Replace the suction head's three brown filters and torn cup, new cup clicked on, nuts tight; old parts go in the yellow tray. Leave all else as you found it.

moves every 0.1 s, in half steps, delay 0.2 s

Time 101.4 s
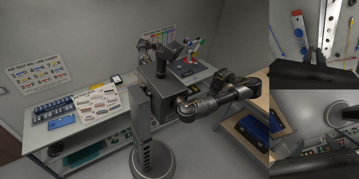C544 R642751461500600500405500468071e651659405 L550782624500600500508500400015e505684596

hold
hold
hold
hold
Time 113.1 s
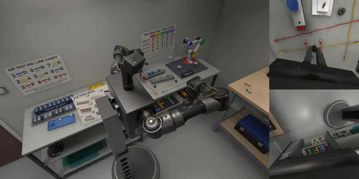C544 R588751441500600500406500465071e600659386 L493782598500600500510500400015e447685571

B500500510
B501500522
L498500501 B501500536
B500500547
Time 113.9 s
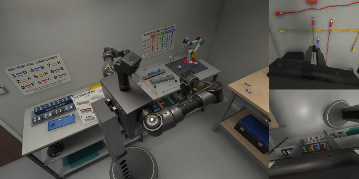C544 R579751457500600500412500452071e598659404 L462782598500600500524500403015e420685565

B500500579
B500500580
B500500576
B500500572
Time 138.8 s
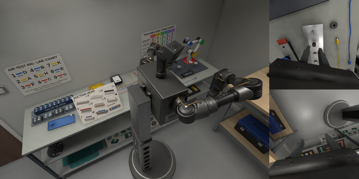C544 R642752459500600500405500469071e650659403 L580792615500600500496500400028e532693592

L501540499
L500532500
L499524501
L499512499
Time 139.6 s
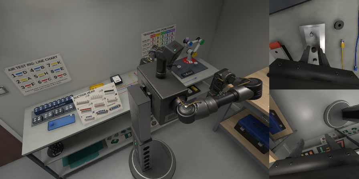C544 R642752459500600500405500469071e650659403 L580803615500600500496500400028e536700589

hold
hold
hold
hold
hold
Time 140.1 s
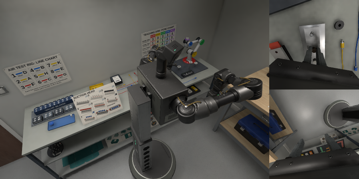C544 R642752459500600500405500469071e650659403 L580803615500600500496500400014e536700589

hold
L500474500
L500446500
L499418501e472448517
L491408503500504500500e470438517
L481424506500528500500e467446514
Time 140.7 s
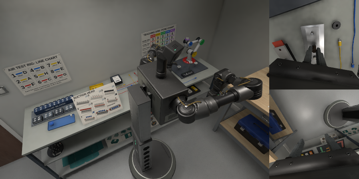C544 R642752459500600500405500469071e650659403 L580796615500600500496500400014e534697590

L471454510500558500500e467466512
L463480513499578501500
L460492515499584501500
L460498515500584500500
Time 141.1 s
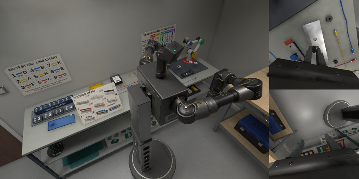C544 R642752459500600500405500469071e650659403 L576783617500600500470500405014e527687594

L463498513500578500500
L470498509500560500500
L481498506500540500500
L491500503500518500500
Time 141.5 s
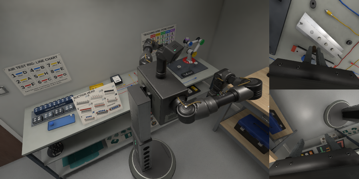C544 R642752459500600500405500469071e650659403 L568782620500600500424500436014e521684595

hold
hold
hold
hold
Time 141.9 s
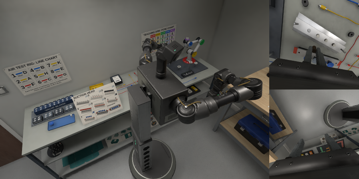C544 R642752459500600500405500469071e650659403 L566782620500600500416500445014e519684595

B497500500
B488500501
B475500503
B461500504
B450500506
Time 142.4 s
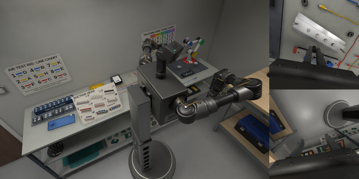C544 R641752459499600500405499469071e649659403 L565783620500600500416499445014e517684594

B441500507
B436499507
B435499507
B437500506
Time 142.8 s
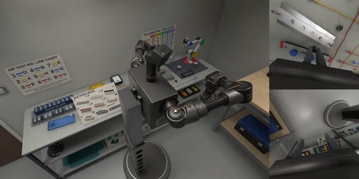C544 R622752452500600500405500468071e631659397 L544782613500600500417500444014e497684586

B440500504
B449500505
B458500506
B471500503
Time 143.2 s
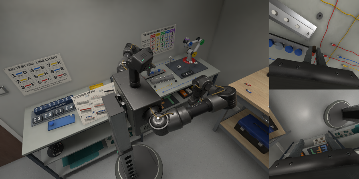C544 R598751443500600500406500466071e608659388 L517782602500600500418500443014e471684575

B486500502
B496500505
B500500513
B501500526
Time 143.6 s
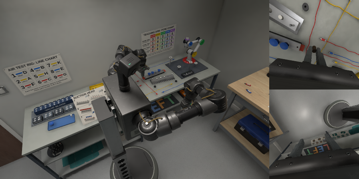C544 R584751439500600500406501465071e597659384 L502782597501600500419500442014e457684570

R496498501 L493500501 B501500539
B500500551
R492496503 L491500502 B500500560
L496500501 B500500568
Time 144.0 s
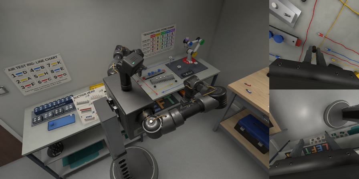C544 R585752447499600500409500459071e598659393 L491782599499600500423499436014e446684569

B500500575
B500500578
R497500499 L499498498 B500500580
B500500579
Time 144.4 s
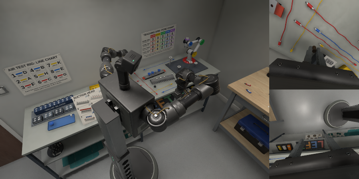C544 R574752470500600500418500442071e599659419 L453782601500600500437500423014e415684563

B500500578
B500500573
R504500499 B500500566
B500500555
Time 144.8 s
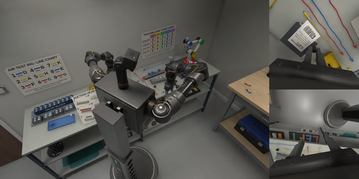C544 R557752494500600500434500425071e593659450 L409782593500600500456500410014e382684548

B500500545
R504500498 L504498500 B500500534
R504500498 B500500522
R504500498 B500500510
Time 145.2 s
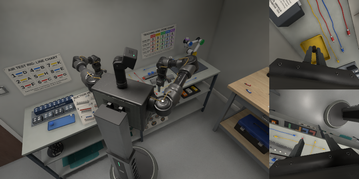C544 R541752508500600500447500415071e584659471 L379782582500600500472500404014e359684532

R504500498 L506498502
hold
L502500500
hold
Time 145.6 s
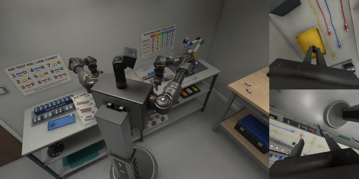C544 R537752511500600500451500413071e582659476 L372782578500600500476500403014e355684528

hold
hold
hold
hold
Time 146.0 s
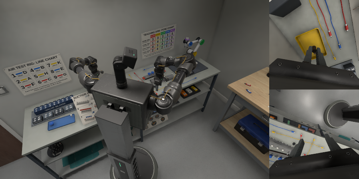C544 R538752511500600500451500413071e582659476 L373782578500600500476500403014e355684528

L490498494500522500500
L476500488500548500500
L460500484500572500500
L454500480500586500500
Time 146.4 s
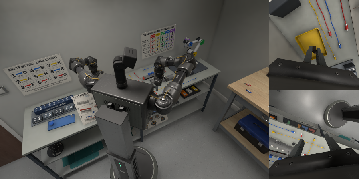C544 R538752511500600500451500413071e582659476 L372782578500600500471500404014e355683528

L456504482500594500500
L462514484500592500500
L468538486500568500500
L474560488502540500500
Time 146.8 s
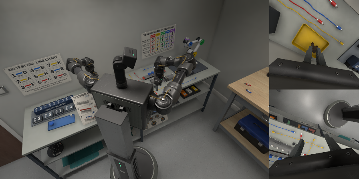C544 R538752511500600500451500413071e582659476 L364783575500600500424500435014e350682524

L484560492500516500500
L492544496
L500522500
L502508500502500500500
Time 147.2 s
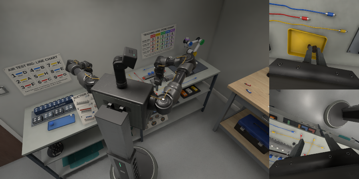C544 R538752511500600500451500413071e582659476 L358793572500600500406500465014e350686523

hold
L500498498
hold
L498512500
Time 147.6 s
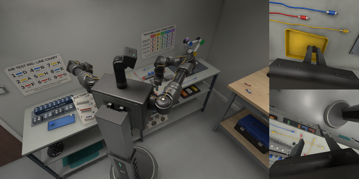C544 R538752511500600500451500413071e582659476 L358796572500600500406500465015e350688524

L500532500
L500546500
L502546500
L500538500
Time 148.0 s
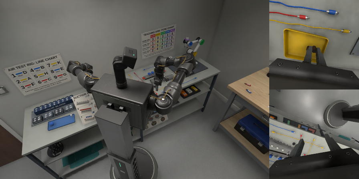C544 R538752511500600500451500413071e582659476 L358798572500600500406500465015e351689524

L500526500
L500514500
L500508498
L500502498500500500513
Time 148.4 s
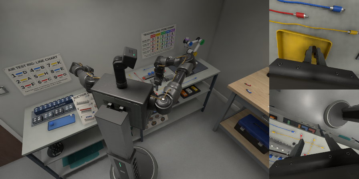C544 R538752511500600500451500413071e582659476 L358806572500600500406500465015e354695526

L500500500
hold
hold
hold
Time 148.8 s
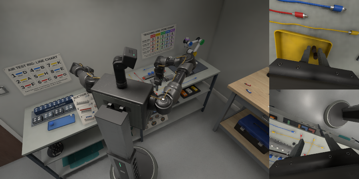C544 R538752511500600500451500413071e582659476 L358807572500600500406500465028e355695526

hold
L500474500
L502448500
L502418498
L510408496
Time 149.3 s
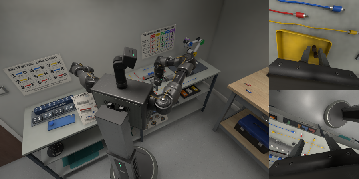C544 R538752511500600500451500413071e582659476 L358804572500600500406500465028e354694526

L540420492500490500500
L572448486498480500500
L592474482498474500500
L590492482498476500500
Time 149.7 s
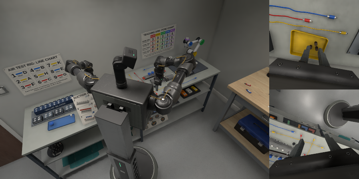C544 R538751511500600500451500413071e582659476 L363788571500600501408500461028e348685522

L572500486500482500500
L544500490500488500500
L520500494
hold
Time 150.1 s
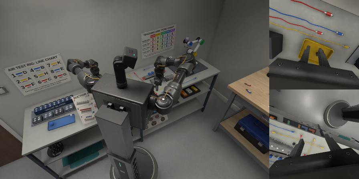C544 R538752511500600500451500413071e582659476 L379786568500600501415500448028e351684524

hold
hold
B500500501
B500500506
B500500517
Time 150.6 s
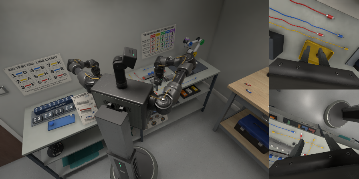C544 R538752511500600500451500413071e582659476 L381786568500600500416500446028e351685525

B500500530
L496502498 B500500542
R494498502 L494502498 B500500552
B500500562
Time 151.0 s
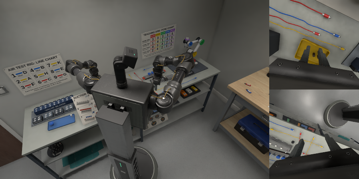C544 R534752514499600500455500411071e579659481 L374786564499600500418500443028e346685520

B500500570
L498498498 B500500575
B500500580
R498500499 B500500581
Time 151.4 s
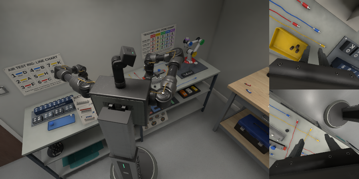C544 R514752525500600500471500404071e565659499 L349786546500600500429500430028e329685498

B500500580
L501500498500498500500 B500500579
B500500576
B500500568
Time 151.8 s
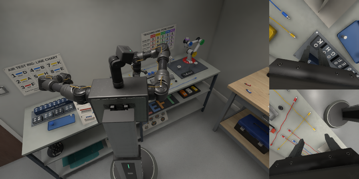C544 R486752533500600500493500400071e541659520 L320786516500600500447500415028e312685465

L502498501 B500500560
R503500499 B500500550
R504500501 B500500539
L503498503500502500500 B500500528
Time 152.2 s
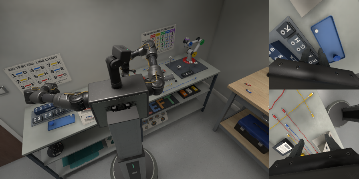C544 R460752535500600500514500401071e517659534 L301786484500600500466500406028e304685433

R504500501 B500500515
R504500501 L503498505
R504500501
hold
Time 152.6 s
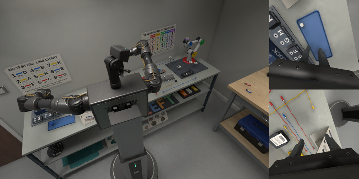C544 R449752534500600500522500403071e506659538 L295786470500600500474500403028e302685419

hold
hold
hold
L521500513500494500500
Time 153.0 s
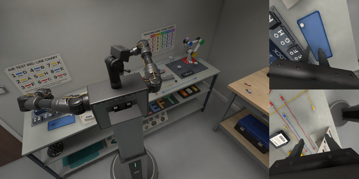C544 R450752535500600500522500403071e506659538 L296786471500600500474500403028e303685419

L545500527500486500500
L572502546500476500500
L581506551500472500500
L572526546500476500500
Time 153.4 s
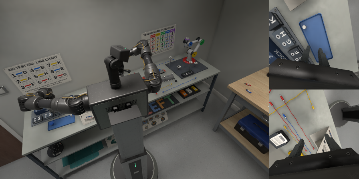C544 R450751534500600500522500403071e506659538 L300786473500600500478500402028e303685422

L553548531500482500500
L529548515
L510534507
L500516500
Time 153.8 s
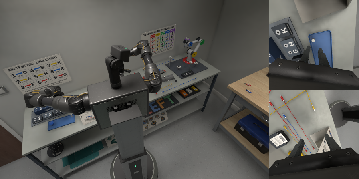C544 R450752535500600500522500402071e506659538 L314791482500600500495500400028e306690432

hold
hold
hold
hold
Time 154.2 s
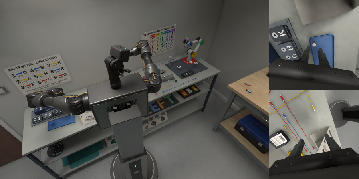C544 R450752534500600500522500403071e506659538 L315796483500600500496500400028e307692433

hold
hold
L500518500
L501536501
L503544500e508518515
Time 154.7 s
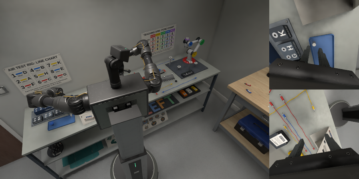C544 R450752535500600500522500403071e506659538 L315796483500600500496500400028e307692433

L500542500
L500534500
L500526500
L501514499
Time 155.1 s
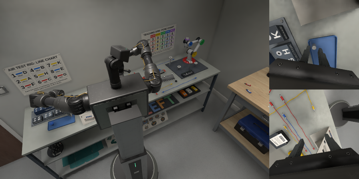C544 R450752535500600500522500403071e506659538 L315804483500600500496500400028e308696436

hold
L500500500
L500500500500500500484
hold
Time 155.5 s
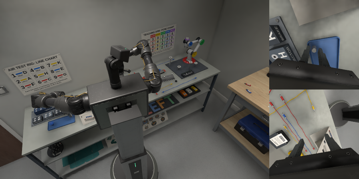C544 R450752534500600500522500403071e506659538 L315807483500600500496500400028e309698437

hold
hold
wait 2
L500470500
L500438500
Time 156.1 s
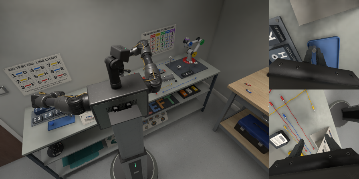C544 R450752535500600500522500403071e506659538 L315808483500600500496500400015e309698437

L499404501
L494394500
L468408506
L441434514499498499500
